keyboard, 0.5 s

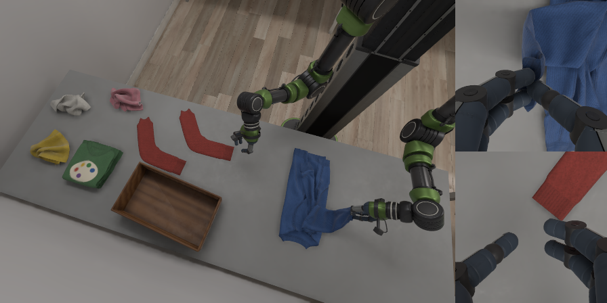R 67 885 345, -24 97 -11, -48 -2 88, 24, tips 0 -21 146, 12 20 146, -12 20 147. L 525 894 54, -16 99 -4, -92 -14 37, 0, tips 0 5 146, 12 -5 147, -12 -6 147. Base. Camera 1835, 1 94 34, 100 -1 0

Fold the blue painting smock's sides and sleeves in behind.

L> a55 r23 w27 k1 e5 j3
